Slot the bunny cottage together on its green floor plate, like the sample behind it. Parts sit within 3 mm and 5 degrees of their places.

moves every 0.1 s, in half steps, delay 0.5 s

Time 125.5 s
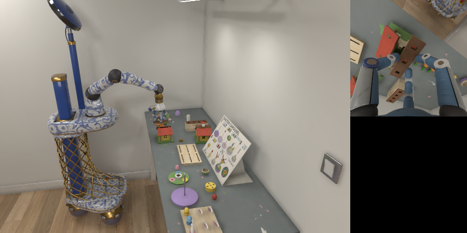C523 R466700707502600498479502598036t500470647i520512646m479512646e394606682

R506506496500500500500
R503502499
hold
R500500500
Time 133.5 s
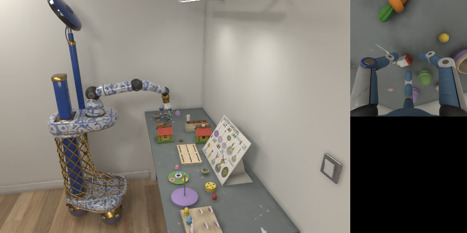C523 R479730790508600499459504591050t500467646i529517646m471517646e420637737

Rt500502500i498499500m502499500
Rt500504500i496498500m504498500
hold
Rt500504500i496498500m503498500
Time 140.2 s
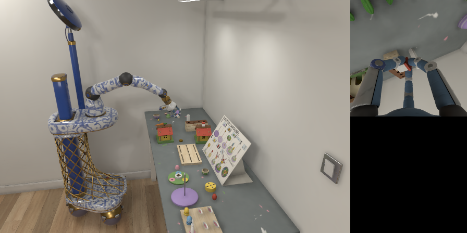C523 R499707751544585528550450571013t500483646i505503646m483510646e409615698

R512488457520530494500
R508488458523528493500
R502490457524528491500
R497490457526526490500
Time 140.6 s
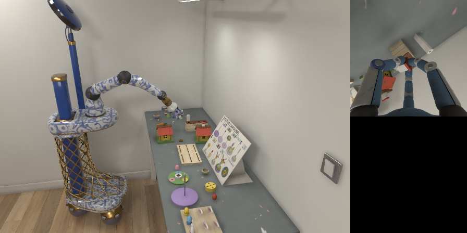C523 R504705742555579527562439549013t500483646i505503646m483510646e407612697

R490490458526524490500
R482490457528524491500e483484488
R474490460528524491500e483482490
R467490461526524490500e479482484
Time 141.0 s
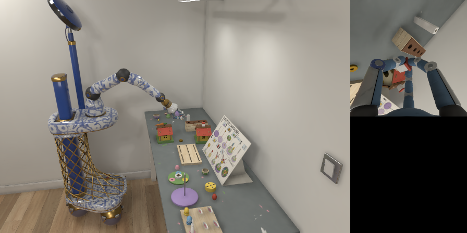C523 R507702733565572525568431524013t500483646i505503646m483510646e405608698

R459490460526524490500m511495495e477484479
R452488461528524491500
R442490463528524491500
R435490464526524490500
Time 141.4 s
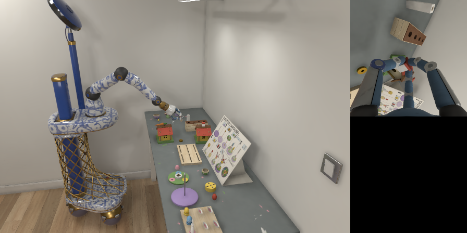C523 R506700724574562525565424497013t500483646i505503646m483510646e402605696

R430490465526524490500
R425492467526524490500
R426492469526522490500
R441494476520516494500
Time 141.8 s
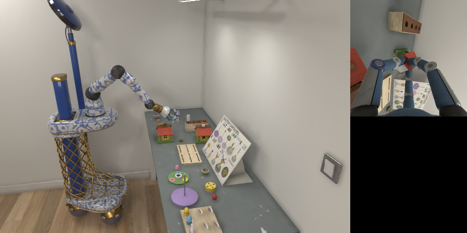C523 R498697715583552523556423470013t500483645i506503646m483511646e396601692

R461496485513510495500
R482498492
hold
hold
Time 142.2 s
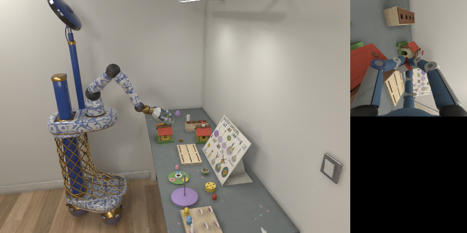C523 R483695707590542516543428446013t500483645i506503646m483511646e389597686

hold
hold
hold
hold
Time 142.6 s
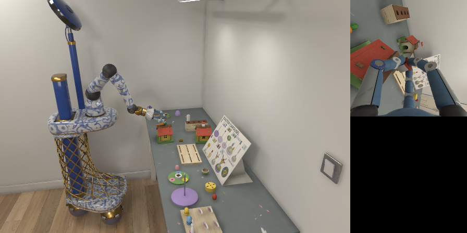C523 R474694703592536512535433435013t500483645i506503646m483511646e385597682

R499502502502502501500
R501506503t501507497m509494495
R501508503502502501500
R502510501503504499500
R500510500503504499500
R502510501502504501500
R501510503
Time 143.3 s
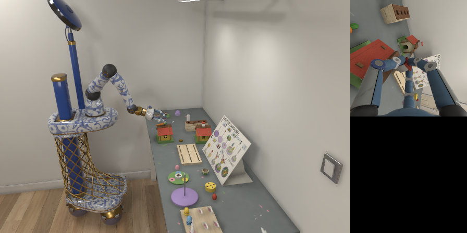C523 R474694703592537512535434434013t500483645i506503646m483511646e385597682

R499510502
R500508500
R501506498
R500504500
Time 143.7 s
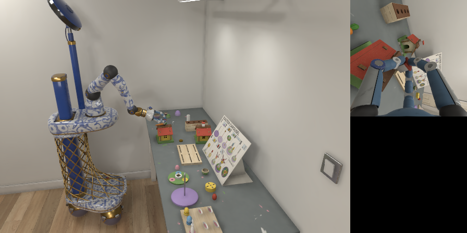C523 R474696703593536510533435432013t500483646i506503646m483511646e387599681

R501502503
hold
R503500503
R502500501503500497500
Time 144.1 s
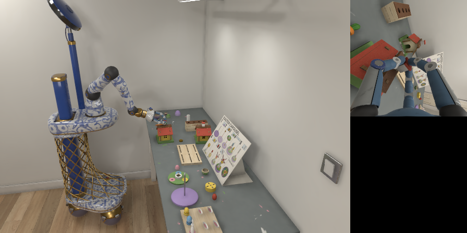C523 R474698704593537510533435432013t500483646i506503646m483511646e388600681

R498500499509500495500
R495502496513500490500
R496504494516500488500
R496504494518500488500
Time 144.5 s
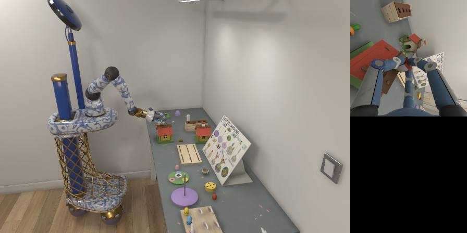C523 R474699704593537510533435432013t500483646i506503646m483511646e389601681

R494504493518498488500
R494506493516498488500
R495508491516500488500
R494508493516500488500
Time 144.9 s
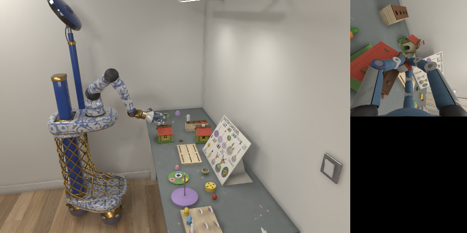C523 R474699704594531512530438427013t500483646i506503646m483511646e389604678

R494506495516500489500
R495504496510500491500
hold
hold
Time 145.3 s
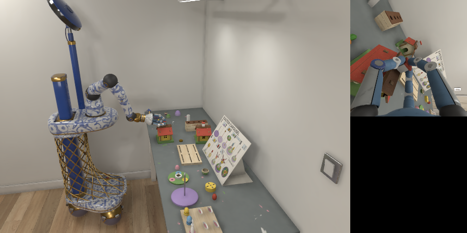C523 R473700702596522516526446420013t500483646i506503646m483511646e388611671

hold
Rt500504498i495498497m505497498
Rt500499500i499500500m501500500
Ri501500500m499500500
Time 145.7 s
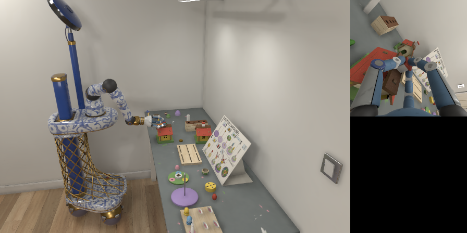C523 R472701701598513518522452415013t500483646i506503646m483511645e387618666

Rt500498500i501501500m499501500
Rt500498500i502501500m498501500
Rt500497500i502502500m498501500
Rt500496500i508505500m495502500
Rt500498500i512507500m497501500
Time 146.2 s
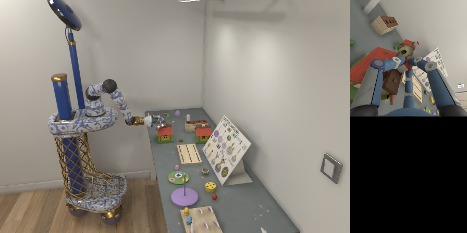C523 R472701701598513518522452415014t500482646i506504646m483511646e387619665

Rm499500500
Rt500499501m501499501
Rm502498501
hold
Rm501499500
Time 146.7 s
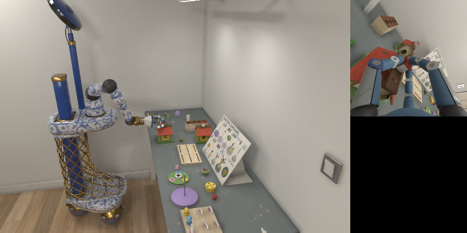C523 R472701701598513518522452415022t500478646i510506646m480513646e387619665

hold
hold
R498498499
R492496499
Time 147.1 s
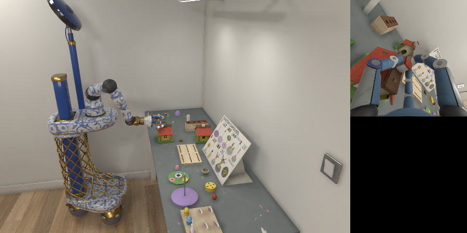C523 R472701701598513518522452415031t500476647i520512646m479513647e387619665

R484492497
R476488496
R469484497501500503500
R463478499499500506500t500498500i503501500m498501500
R461478504498500514500t500492500i507504500m493504500
R462482512497500523500t500487500i512507500m488507500
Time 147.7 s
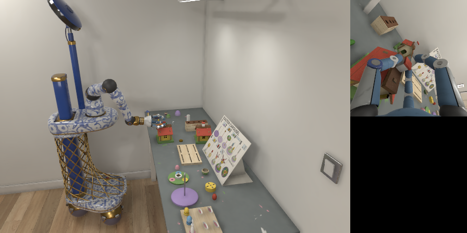C523 R472700701598513518522452415031t500476647i520512646m480512647e386618665

R466486518494500528500t500484500i515508500m485509500
R469486521494498532500t500483500i516509500m484509500
R468486523495498535500t500482500i516509500m484509500
R466488522495500535500t500485500i513508500m487508500
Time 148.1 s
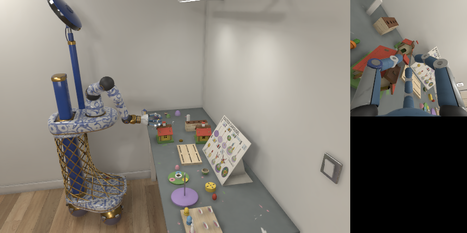C523 R465697700597516517523452415032t500476647i520512646m480512647e382613665

R469490521494500532500
R472490518496500529500
R479492513497500523500
R487494510497500516500
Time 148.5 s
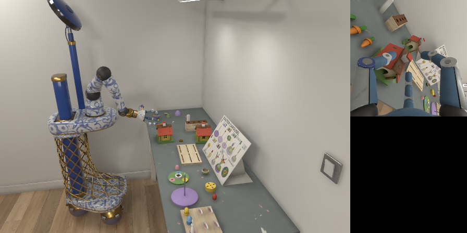C523 R457694703592535517532454417066t500458647i535520647m465520647e377597674

R493496506
hold
hold
hold
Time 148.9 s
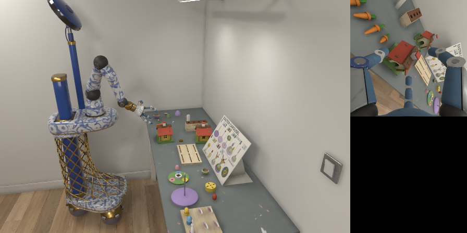C523 R450693708582556515542460419095t500444647i548528647m452528647e370582688

hold
hold
hold
hold
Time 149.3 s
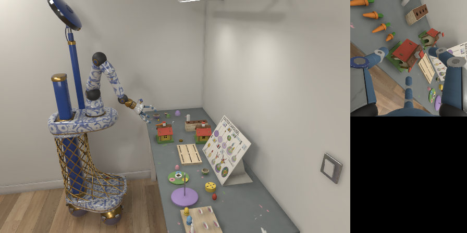C523 R448692709577562514545462419096t500444647i548528647m452528647e367579692

hold
hold
hold
hold
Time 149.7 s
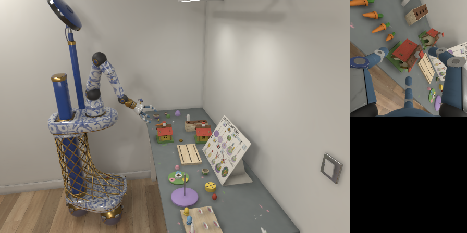C523 R448692709577562514545462419096t500444647i548528647m452528647e367579692

hold
hold
hold
hold
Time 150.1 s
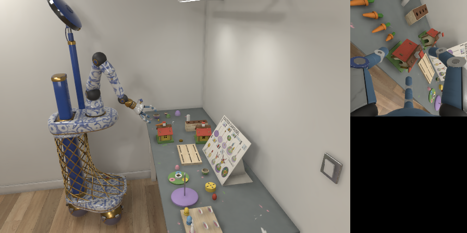C523 R448692709577562514545462419096t500444647i548528647m452528647e367579692

done
